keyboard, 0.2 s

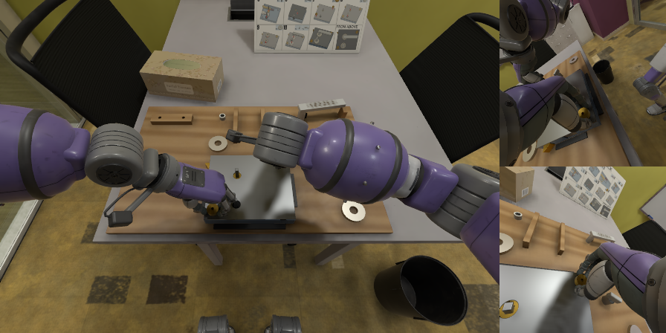R 77 451 305, 0 100 0, 45 0 89, 21, tips 15 29 124, 24 65 126, 6 65 125, -11 44 55. L -82 452 175, 0 100 0, -99 0 -11, 21, tips 15 -30 125, 24 -65 126, 6 -66 125, -10 -41 66. Base. Head 0 58. Camera 1246, 0 85 53, 100 0 0

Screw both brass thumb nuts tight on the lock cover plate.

R> q15 z3 thumb 0 -2 0 index 0 2 0 middle 0 2 0 L> f1 e14 x17 thumb 1 -9 -2 index -1 4 -1 middle 0 5 -2 ring 0 0 -3
